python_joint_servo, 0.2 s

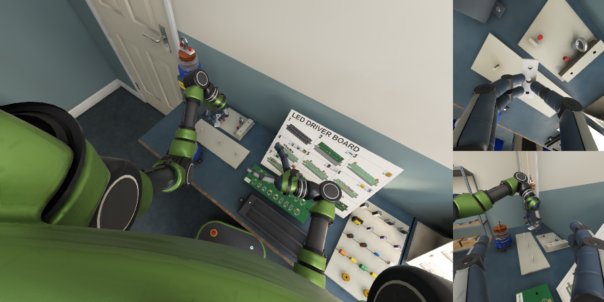R joints 4 -16 110 91 -102 4, 418 -12 221, 53 85 0, 85 -53 0, 126, tips 0 -75 146, 12 74 147, -12 74 147. L joints 11 21 88 41 -102 106, 597 245 121, 0 0 -100, 25 -97 0, 8, tips 0 12 144, 12 -14 146, -12 -14 146. Torso joints 662. Camera 93 22 848, 43 15 -89, 33 -94 0
right.servo_j([0.065, -0.277, 1.923, 1.587, -1.776, 0.075])
right.gripper.move(0.126)
right.move_thumb(0.000, -0.075, 0.146)
right.move_index(0.012, 0.074, 0.147)
right.move_middle(-0.012, 0.074, 0.147)
left.servo_j([0.184, 0.366, 1.543, 0.715, -1.780, 1.843])
left.gripper.move(0.008)
left.move_thumb(0.000, 0.012, 0.144)
left.move_index(0.012, -0.014, 0.146)
left.move_middle(-0.012, -0.014, 0.146)
torso.move(0.662)

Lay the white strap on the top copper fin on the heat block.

left.servo_j([0.234, 0.243, 1.778, 0.685, -1.755, 2.051])
left.gripper.move(0.000)
left.move_thumb(0.000, 0.007, 0.142)
left.move_index(0.012, -0.010, 0.145)
left.move_middle(-0.012, -0.010, 0.144)
